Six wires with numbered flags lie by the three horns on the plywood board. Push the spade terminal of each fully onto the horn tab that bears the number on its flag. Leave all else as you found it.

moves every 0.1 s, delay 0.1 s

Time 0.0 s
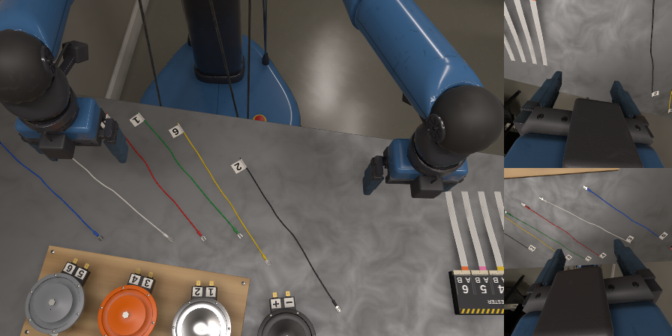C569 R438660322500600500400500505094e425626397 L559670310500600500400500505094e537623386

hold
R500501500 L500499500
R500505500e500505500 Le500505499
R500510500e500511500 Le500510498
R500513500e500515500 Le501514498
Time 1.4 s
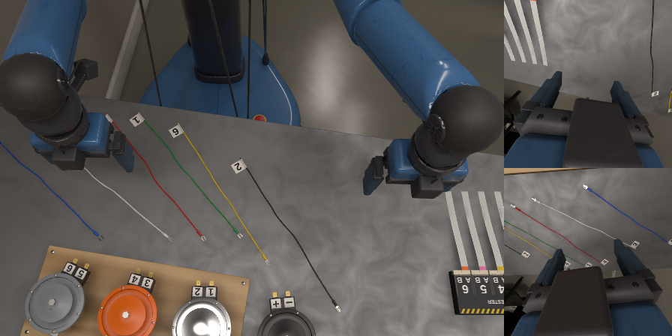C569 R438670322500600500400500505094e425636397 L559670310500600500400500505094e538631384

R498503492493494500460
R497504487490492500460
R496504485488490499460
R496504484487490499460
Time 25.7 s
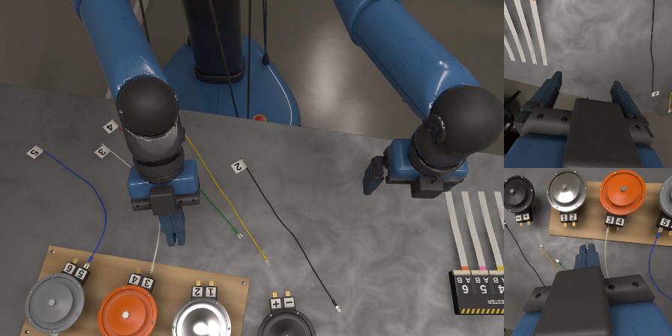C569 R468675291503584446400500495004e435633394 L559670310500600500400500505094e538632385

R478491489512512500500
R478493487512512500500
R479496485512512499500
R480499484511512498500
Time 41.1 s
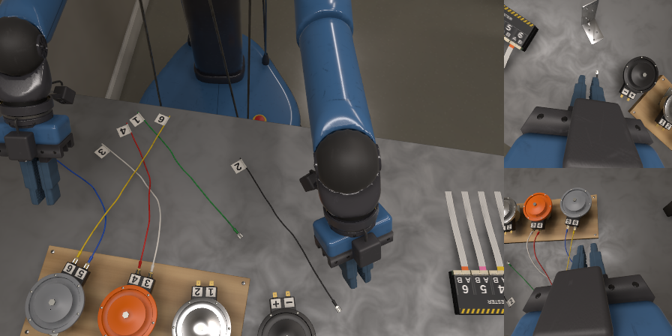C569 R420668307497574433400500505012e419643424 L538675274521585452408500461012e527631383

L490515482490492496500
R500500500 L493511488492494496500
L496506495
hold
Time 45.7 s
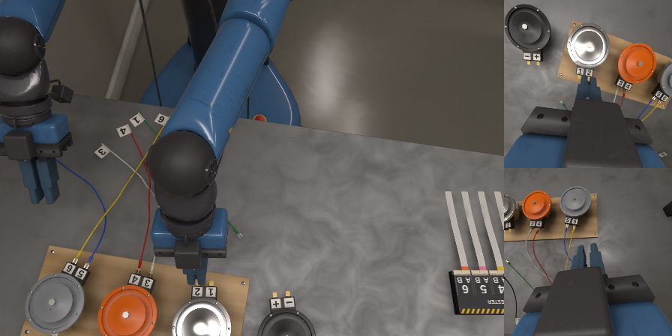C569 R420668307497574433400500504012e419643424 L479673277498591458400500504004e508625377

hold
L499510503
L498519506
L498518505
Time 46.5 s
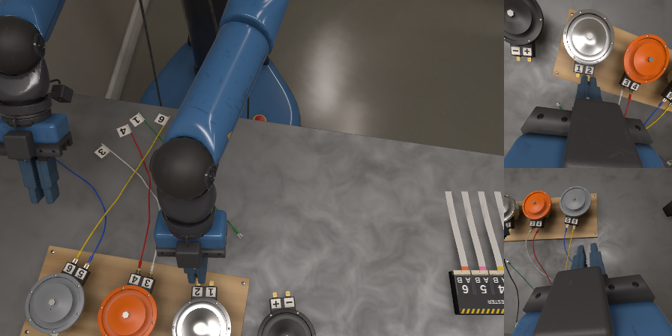C569 R420668307497574433400500504012e419643424 L478681278498591458400500504004e507626377

L500501496
L500501495
L500502495
hold
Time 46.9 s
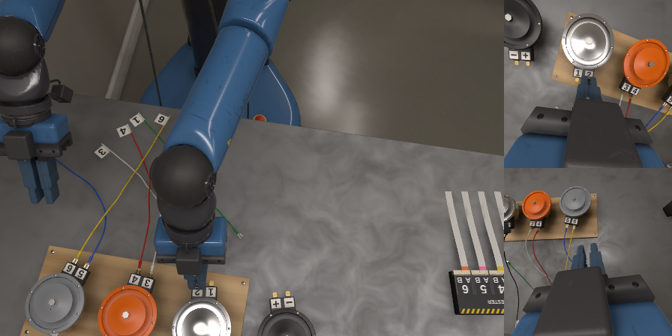C569 R420668307497574433400500504012e419643424 L478682276498591458400500504004e507624375

hold
hold
L500500502494500500500
L500499504488500500500
L500499506485500500500
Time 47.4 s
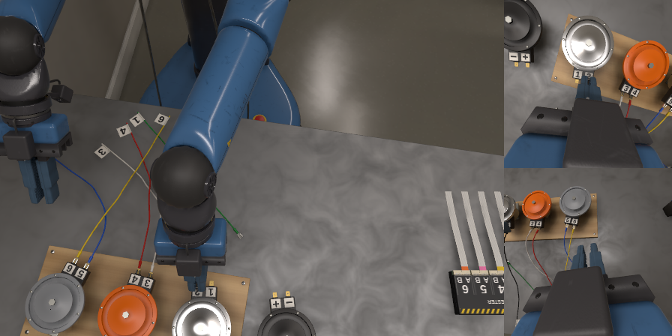C569 R420668307497574433400500504012e419643424 L478682276498589455400500504004e507626377

L501499506484500500500
L501500506483500500500
L500501505483500501500
L500501504486500501500
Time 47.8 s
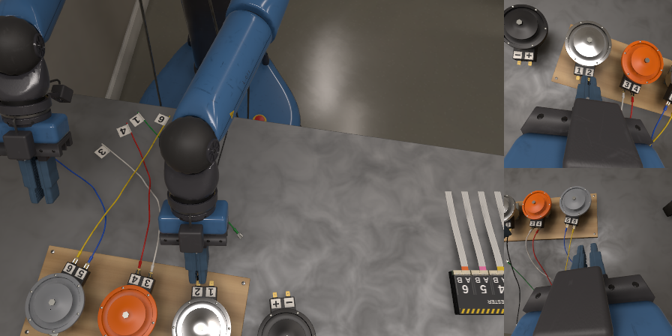C569 R420668307497574433400500504012e419643424 L479682278498576435400501504004e511634390

L500501503489500500500
L499501502494500500500
hold
hold
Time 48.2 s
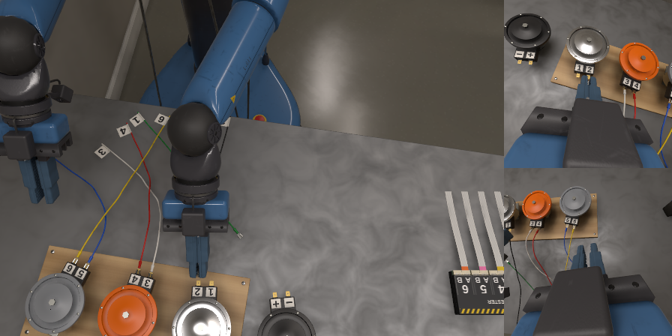C569 R420668307497574433400500504012e419643424 L478682280497565424400500504004e513637397

hold
L501500498
L501500497
L500500496
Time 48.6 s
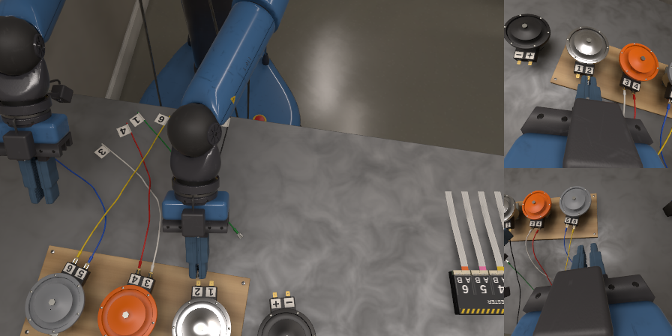C569 R420668307497574433400500504012e419643424 L478682279497565424400500504004e513637397

L500500496
L500500495
L500500493
L500500494499500500500
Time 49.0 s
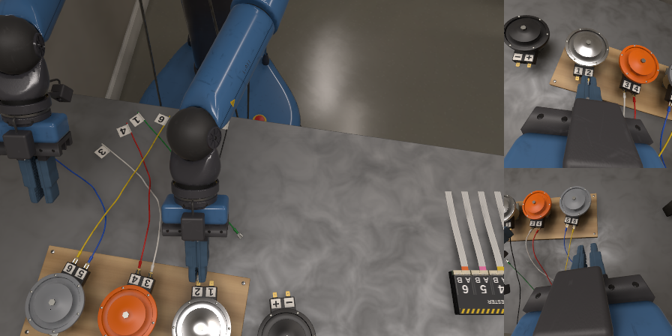C569 R420668307497574433400500504012e419643424 L478682278497565424400500504004e512636395

hold
hold
L500500491
L500500488498500500500
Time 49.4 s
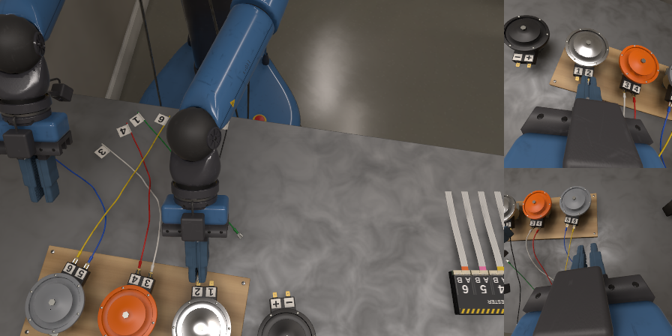C569 R420668307497574433400500504012e419643424 L478682278497565424400500504004e512636394

L500500486496500500500
L500500484494500500500
L500500483494500501500
L500501483494500501500
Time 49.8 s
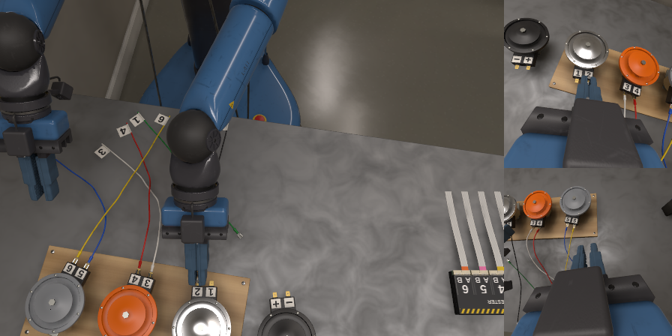C569 R420667308497574433400500504012e419643424 L478682276497562422400500504004e511635394

L500502484494500500500
R500502497 L500503484493500500500
L500503483494500500500
L500504484495500501500
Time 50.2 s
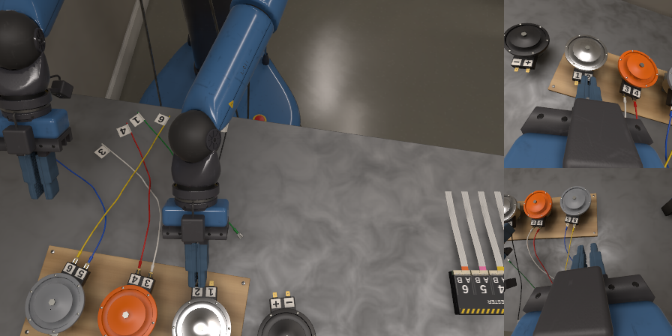C569 R420667309497574433400500504012e419643424 L478682276497558419400500504004e512635394

L500502488
L501501494497500500500
L501500498
L501500502498500500500
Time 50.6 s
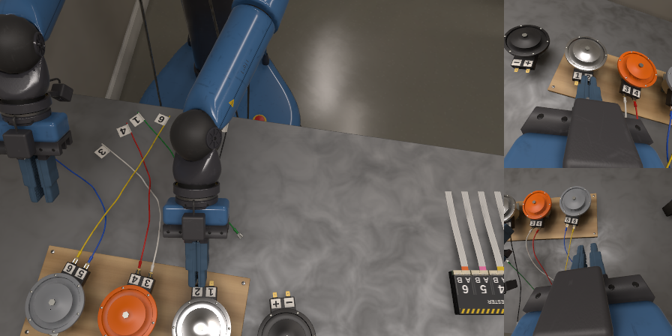C569 R420668307497574433400500504012e419643424 L478682276497556417400500504004e512636396

R500499500 L501500502
R500499502 L501500503
hold
hold
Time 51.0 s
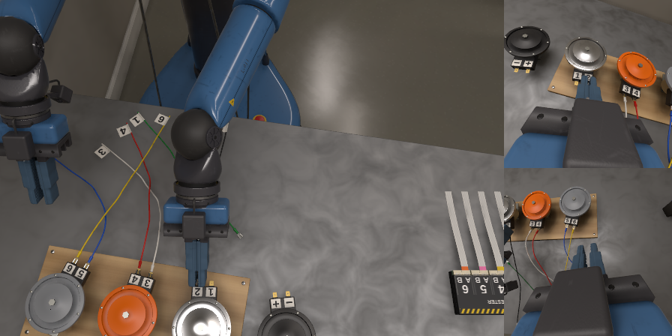C569 R420668307497574433400500504012e419643424 L478682276497554416400500504004e513637397

L501500503501500500510
L501500503501500500508
hold
hold
hold
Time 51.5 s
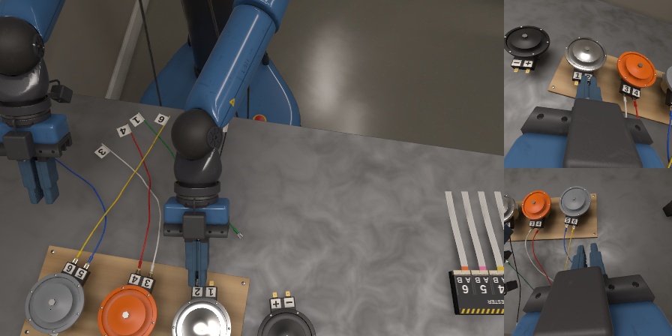C569 R420668307497574433400500504012e419643424 L478682276497554416400500504011e513637398

hold
R500500499 L499499500
L500492503501498500500
L503485507502496500500
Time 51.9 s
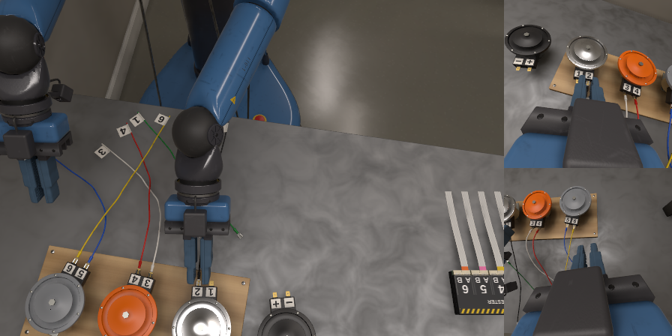C569 R420668307497574433400500504012e419643424 L478682277497555416400500504012e513637398

L507483512505492500500
L511484517507488500500
L513488521508487501500
L515494522508487501500
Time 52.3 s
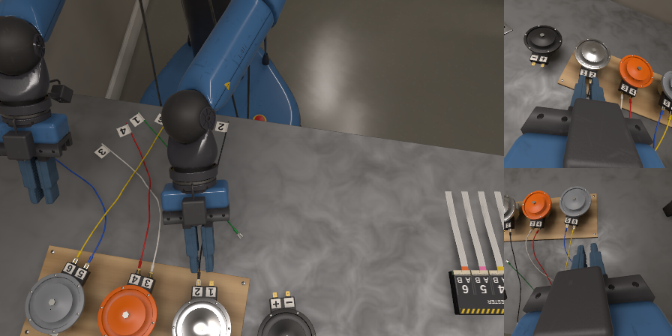C569 R420668307497574433400500504012e419643424 L481675282506560420400500492012e513638400

L517501522508486501500
L517506522508486502500
L516511521508487502500
L514514519507487502500
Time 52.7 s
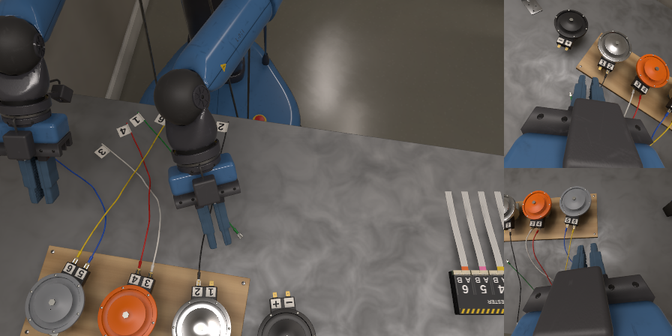C569 R420668307497574433400500504012e419643424 L488675291519570431404500473012e514639403

L511513515506489502500
L507511510505492502500
L503507504
L501502501
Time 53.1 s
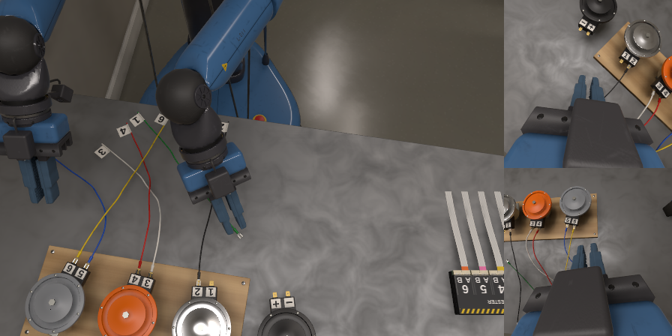C569 R420668307497574433400500504012e419643424 L493681298528576442410500457012e514639403

hold
hold
L502511498495499497500
L503521496490499495500
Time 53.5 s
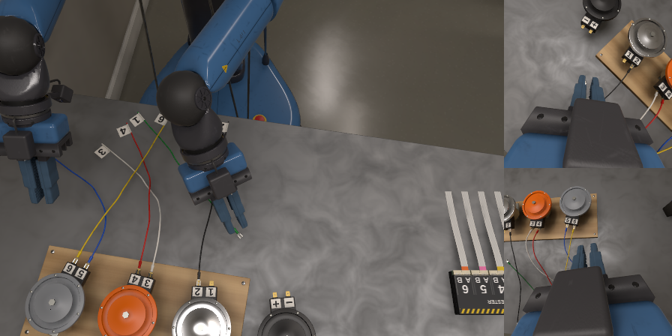C569 R420668307497574433400500504012e419643424 L494681298528577442410500457012e514639403

L501523497490500495500
L501520499491501496500
L500515500
L500510500498500499500
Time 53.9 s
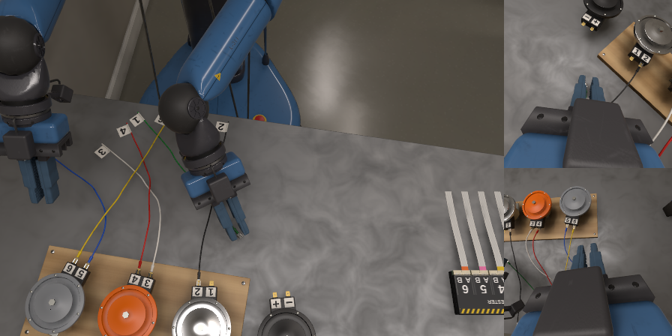C569 R420668307497574433400500504012e419643424 L494690297533566432410500456012e514640406

L500505500
hold
hold
L500501500501500500497
hold
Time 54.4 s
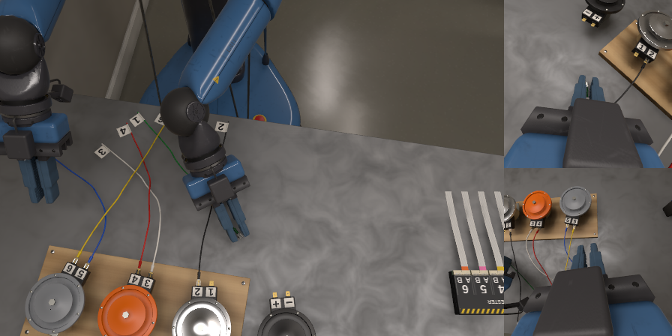C569 R420668307497574433400500504012e419643424 L494693297534564431410500456012e514639405

hold
hold
L500501501500500501497
hold
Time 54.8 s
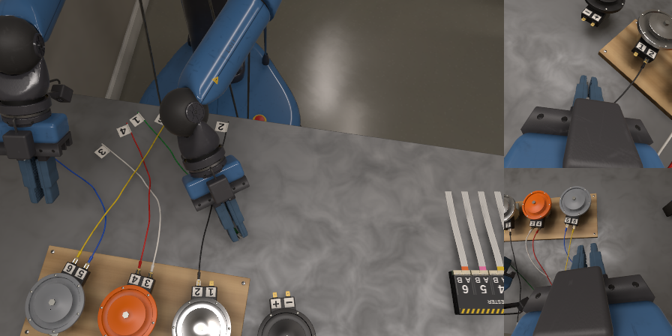C569 R420668307497574433400500504012e419643424 L494693297534564431410500456007e514639405

hold
hold
L500499500501501500500
L500492499501503500506
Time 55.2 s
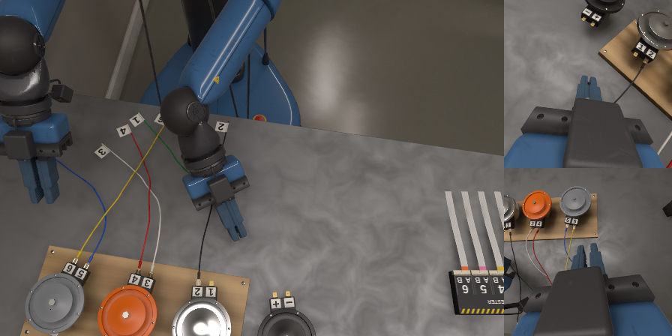C569 R420668307497574433400500504012e419643424 L494693297533564431410499456004e514639405

L499482498500506500500
L496474495499511500500
L494470492500515499500
L491471488500516499500
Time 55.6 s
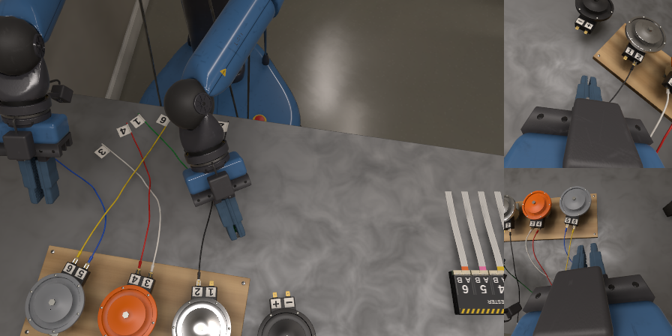C569 R420668307497574433400500504012e419643424 L493686296526564428406500466004e516640408

L487476484500516500500
L485484478500516501500
L484492475500515501500
L489499478500513500500
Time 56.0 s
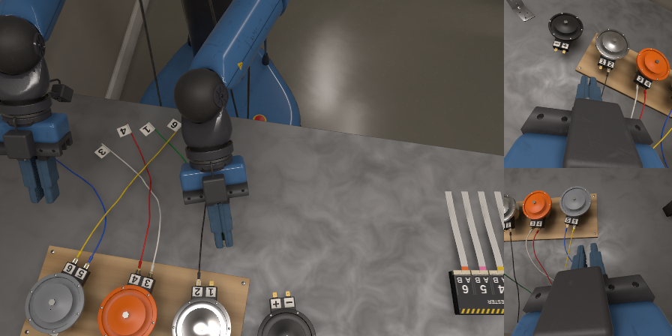C569 R420668307497574433400500504012e419643424 L488676289508565424401500489004e516640406

L494502484499509500500
L498502492499505500500
hold
hold
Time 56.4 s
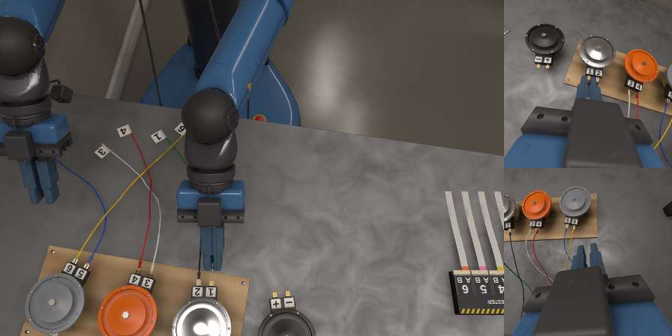C569 R420668307497574433400500504012e419643424 L485676281497564423400500504004e516638401

hold
hold
L498508499501500500504
L497516498
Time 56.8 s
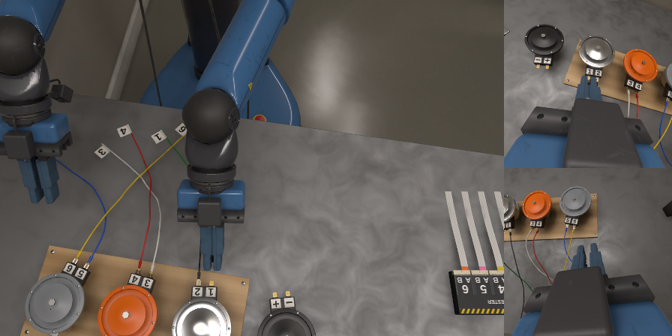C569 R420668307497574433400500504012e419643424 L485676281497564423400500504004e516638400

L498515497
L499509496
L500504495
L500501495
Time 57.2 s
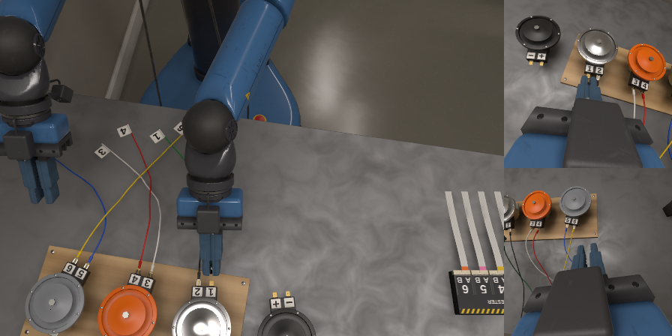C569 R420668307497574433400500504012e419643424 L484682280497565424400500504004e515638398

L500500496
L500500496
L500500495
L500499494
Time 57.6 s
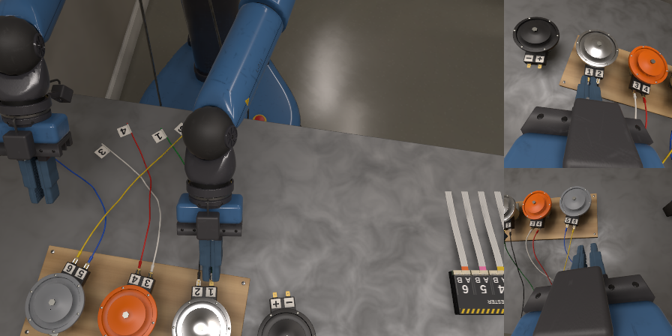C569 R420668307497574433400500504012e419643424 L483682278497565424400500504004e514637396

L500499495
hold
hold
L500500493498500500500
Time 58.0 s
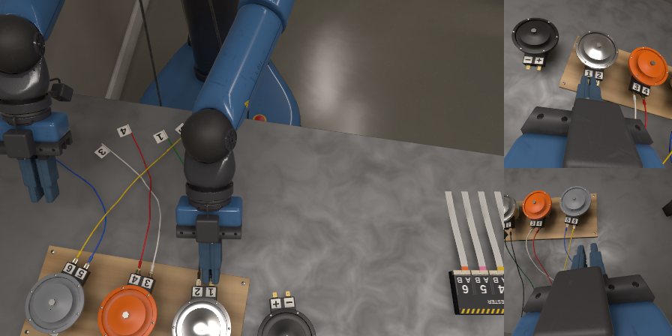C569 R420668307497574433400500504012e419643424 L483682277497565424400500504004e514636396

L500500490
L500500487496500500500
L500500485495500501500
L500501485494500501500
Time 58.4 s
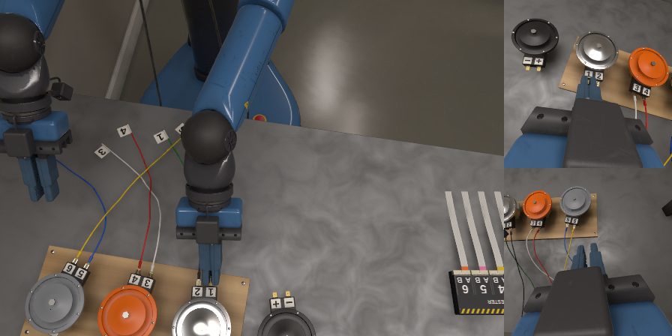C569 R420667308497574433400500504012e419643424 L483683277497564423400500504004e514636395

L500502483494500500500
L500503483494500500500
L500504484494500500500
L500504484494500501500
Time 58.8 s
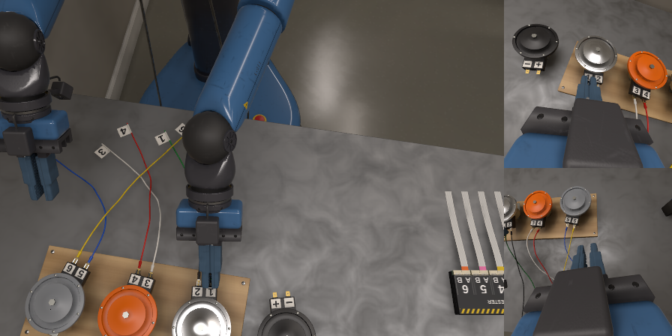C569 R420667308497574433400500504012e419643424 L483682276497560420400500504004e514636395

L500504484495500501500
L500503489
L500502494497500500500
L500501499
